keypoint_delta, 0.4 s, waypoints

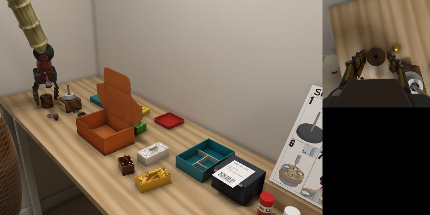R -546 579 1312, -21 91 35, 86 1 50, 72. Base. Camera 625, 1 43 90, 100 -2 0

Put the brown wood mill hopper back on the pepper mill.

R500504499500501500500500500
